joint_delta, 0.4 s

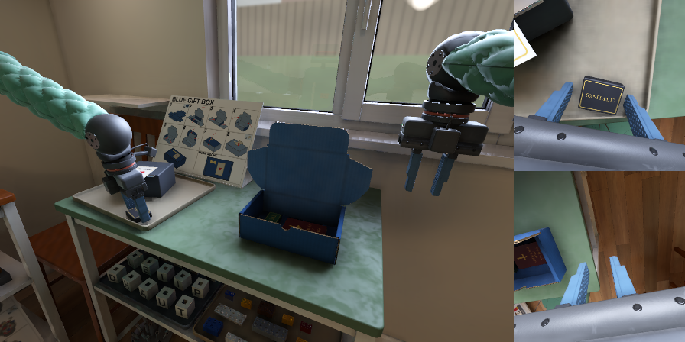R joints 108 59 -101 92 99 -94 24, 819 -453 931, 0 1 -100, 15 -99 -1, 32. L joints 114 45 -120 129 87 -67 70, 616 142 782, 13 -3 -99, -20 -98 0, 75. Torso joints 466. Base. Camera 306 -401 1121, 80 48 -37, 52 -85 2

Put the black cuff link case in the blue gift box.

L500499500500500500501468 B500500500
